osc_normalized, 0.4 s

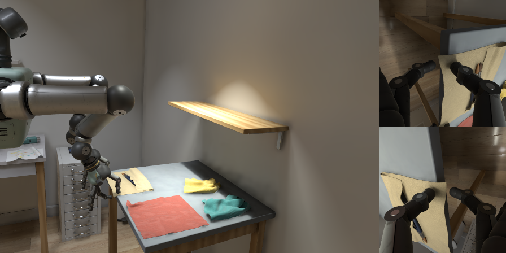R 431 -105 7, 52 0 -85, -85 -1 -52, 21, tips 0 -21 145, 23 102 129, 0 18 146, -23 100 132. L 417 112 7, 53 0 -85, 85 1 53, 22, tips 0 21 145, 23 -101 131, 0 -18 147, -23 -102 129. Base. Camera 252 -1187 560, 42 88 -22, 91 -42 7

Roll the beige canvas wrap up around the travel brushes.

[0.026, 0.000, 0.015, 0.000, 0.000, 0.000, 0.90, 0.000, 0.036, 0.000, 0.000, 0.000, 0.000, 0.000, -0.031, 0.001, 0.000, 0.000, 0.000, 0.024, 0.002, 0.009, -0.001, 0.014, -0.002, 0.89, 0.000, -0.034, 0.000, 0.000, 0.000, 0.000, 0.000, 0.030, 0.001, 0.000, 0.000, 0.000, 0.000, 0.000, 0.000]
